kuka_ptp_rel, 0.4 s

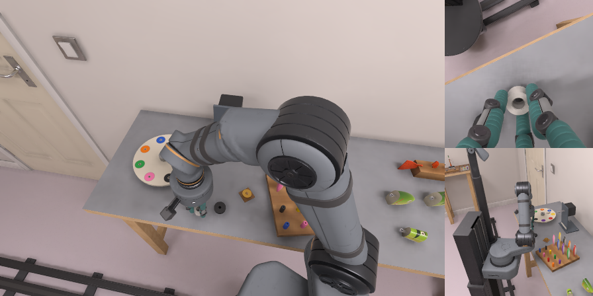R joints -26 -70 24 110 -15 53 42, 177 410 32, 2 1 -100, -65 76 -1, 27. Torso joints 722. Base. Camera 3 210 668, 51 33 -79, 55 -84 0

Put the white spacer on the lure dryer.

PTP_REL {A1 -3.09, A2 -7.70, A3 -7.34, A4 6.07, A5 -25.01, A6 3.19, A7 18.25}
GRIP(0.0)
